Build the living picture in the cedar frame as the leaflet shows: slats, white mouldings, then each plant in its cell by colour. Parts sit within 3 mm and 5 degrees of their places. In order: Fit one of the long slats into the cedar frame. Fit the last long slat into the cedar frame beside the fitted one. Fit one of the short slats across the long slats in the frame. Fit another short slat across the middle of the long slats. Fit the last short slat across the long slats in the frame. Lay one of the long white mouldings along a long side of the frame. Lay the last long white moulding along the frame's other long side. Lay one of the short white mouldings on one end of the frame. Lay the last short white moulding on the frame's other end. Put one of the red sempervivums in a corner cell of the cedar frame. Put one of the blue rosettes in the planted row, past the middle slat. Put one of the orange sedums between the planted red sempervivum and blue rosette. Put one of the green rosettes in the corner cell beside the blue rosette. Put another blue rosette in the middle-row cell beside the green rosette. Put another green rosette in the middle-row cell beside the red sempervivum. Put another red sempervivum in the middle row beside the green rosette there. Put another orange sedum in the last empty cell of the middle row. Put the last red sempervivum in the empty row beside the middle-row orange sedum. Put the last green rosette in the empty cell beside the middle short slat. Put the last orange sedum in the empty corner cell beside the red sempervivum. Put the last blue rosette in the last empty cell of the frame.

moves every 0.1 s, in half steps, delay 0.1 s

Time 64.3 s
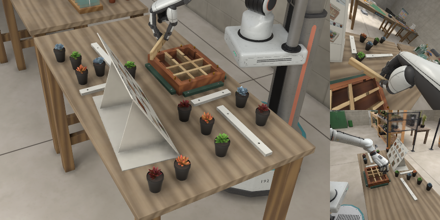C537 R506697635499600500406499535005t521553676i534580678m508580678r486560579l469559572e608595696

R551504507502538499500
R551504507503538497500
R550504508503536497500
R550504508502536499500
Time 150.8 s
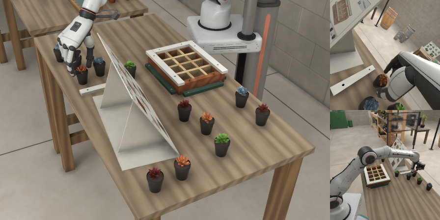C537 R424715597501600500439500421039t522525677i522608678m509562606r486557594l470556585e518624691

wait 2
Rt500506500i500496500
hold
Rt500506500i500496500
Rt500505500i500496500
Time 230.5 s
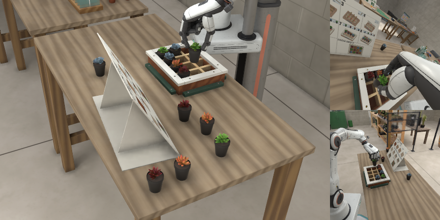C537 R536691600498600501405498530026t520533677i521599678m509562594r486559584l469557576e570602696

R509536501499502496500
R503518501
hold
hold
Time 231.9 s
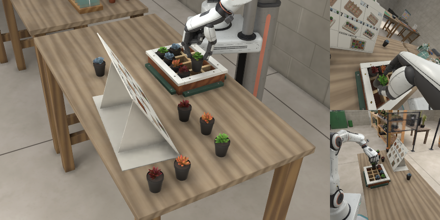C537 R538701600500600501405500531026t520533677i521599678m509562594r486559584l469557576e570603693

R499540503
R499536503
R499528503
R501518502
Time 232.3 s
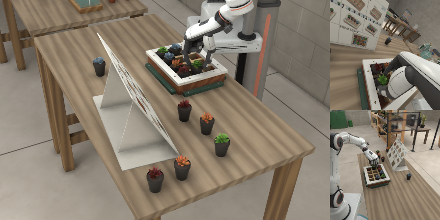C537 R537709600500600501405500530026t520533677i521599678m509562594r486559584l469557576e570605691

R501510502
R501504502
hold
hold
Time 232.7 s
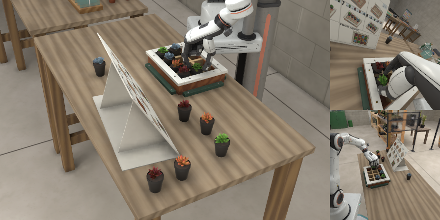C537 R538711600500600501405500530026t520533677i521599678m509562594r486559584l469557576e570605690

R499498503t500503499i501497499
R499496503t501500500i500499500
Rt500499500i500501500
R499492503t500499500i500502500
R499484503t500498500i500502500
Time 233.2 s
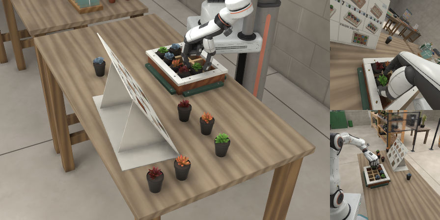C537 R538711600500600501405500530028t521532677i521600679m509562594r486559584l469557576e570605690

R501472502t500497500i500503500
R500458500t500492500i500508500m500499504r500499503l500499502
R500452500t500492500i500509500m500499508r500497505l500500504
R499464503m500500508l500500504
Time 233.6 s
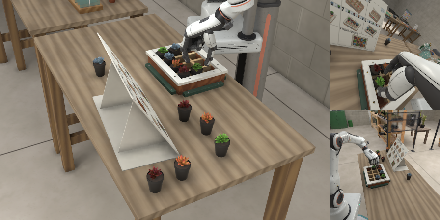C537 R538704600500600500405500530036t521526677i521606679m509562596r486558585l469557577e570604692

R499478503t501498500m500500507r500498504l500500504
Rr500500503
Rr500500503l501500502
Rm500500501r500501502l501500502
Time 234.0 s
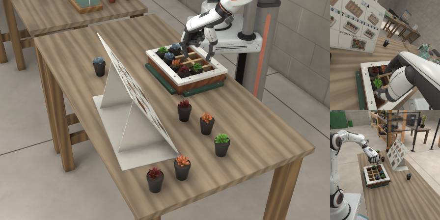C537 R537700600500600501405500530042t521522677i521610678m509561604r486556591l469557582e570604693

Rr500501502l501499501
Rr500501502l501499501
R501498502l501499501 B499504500
B496510500
B493518500
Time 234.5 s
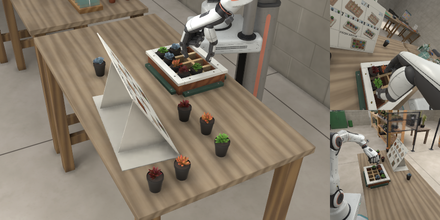C537 R538700600500600501405500530042t521522677i521611678m509561605r486557593l470556584e570604693

B490526500
B488533500
B485540500
B483545500
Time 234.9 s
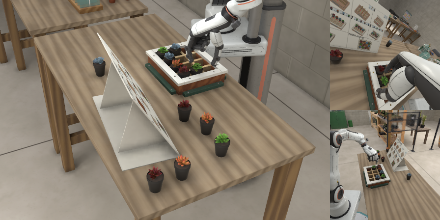C537 R543700589500600500405500530042t521522677i521611678m509561605r486557594l470556584e575604683

B481551499
B480555499
B478559500
B477562500
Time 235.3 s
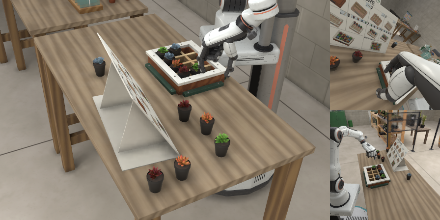C537 R553700569500600501405500530042t521522677i521611678m509561605r486557594l470556584e586604662

B476565500
B476566500
B476566500
B476566499
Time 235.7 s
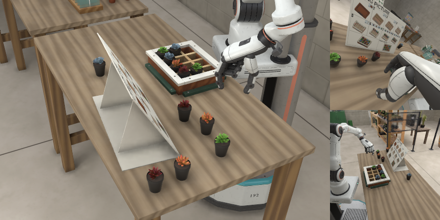C537 R567700543500600501405500530042t521522677i521611678m509561605r486557594l470556584e600604636

B476564499
B476562500
B477560500
B479556500
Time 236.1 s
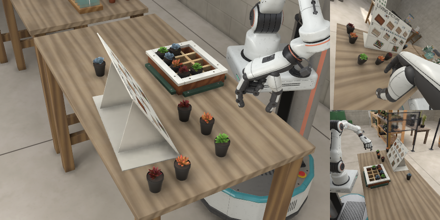C537 R581700516500600501405500530042t521522677i521611678m509561605r486557594l470556584e614604610

B482551500
B483546500
B485541500
B487534500
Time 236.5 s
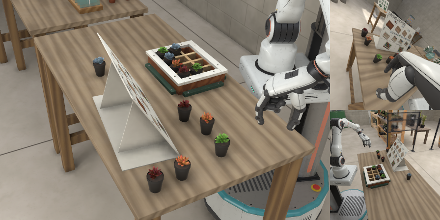C537 R592700495500600501405500530042t521522677i521611678m509561605r486557594l470556584e625603588

B490527500
B493520500
B495512500
hold
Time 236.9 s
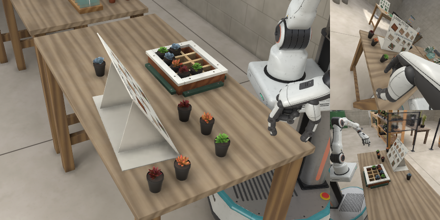C537 R598700483500600501405500530042t521522677i521611678m509561605r486557594l470556584e631603576

hold
hold
hold
hold
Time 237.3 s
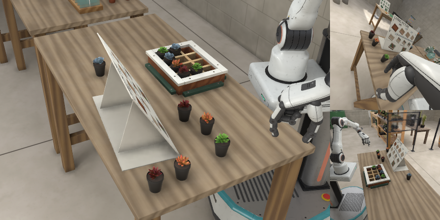C537 R599700482500600501405500530042t521522677i521611678m509561605r486557594l470556584e632603575

R485498499500496500500
R466500495500490500500
R443500489500484500500
R424502483500478500500
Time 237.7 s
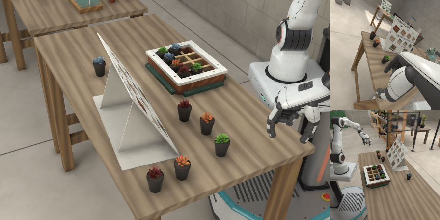C537 R596700481500600501404500527042t521522677i521611678m509561605r486557594l470556584e631603575

R406502481498472501500
R396502478498468501500
R392500477498468501500
R391502475498468501500
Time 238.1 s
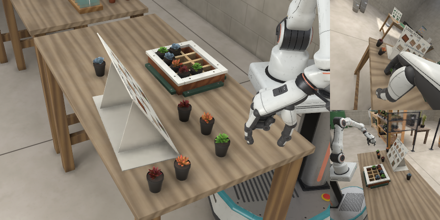C537 R577701476501600502400501507042t521522677i521611678m509561605r486557594l470556584e625604575

R391502475496468501500
R389502476497468503500
R392500477497468503500
R392502477496468501500
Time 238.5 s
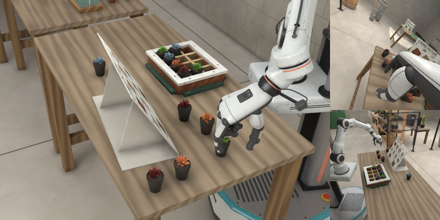C537 R553702470501600502402502483042t521522677i521611678m509561605r486557594l470556584e617606573

R396500476494470502500
R398500477495470504500
R408500480497472503500
R415500482497476503500
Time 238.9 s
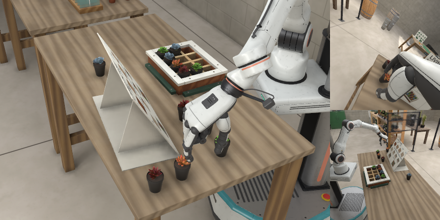C537 R531703464501600502408502460042t521522677i521611678m509561605r486557594l470556584e607611569

R422500483496478501500
R426500484496478501500
R429500485496480501500
R433500486497480503500
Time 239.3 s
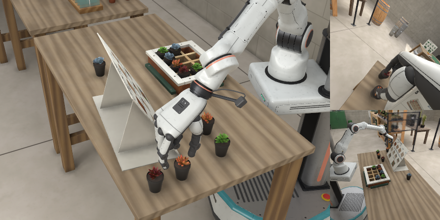C537 R513704459502600502417502444042t521522677i521611678m509561605r486557594l470556584e596619564

R443502489497482503500
R454504491496488501500
R471502496496492501500
R486500497
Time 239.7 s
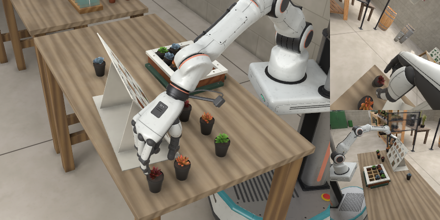C537 R501705456501600501425502434042t521522677i521611678m509561605r486557594l470556584e587628561

R497498499498498501500
hold
hold
R501496502
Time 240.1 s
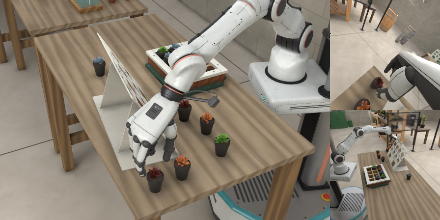C537 R499706455501600501427501432042t521522677i521611678m509561605r486557594l470556584e586629561

hold
R501500504t500504500i500496500
R501512504t500506500i500494500
R502524506t500506500i500494500
R504534505t500506500i500493500
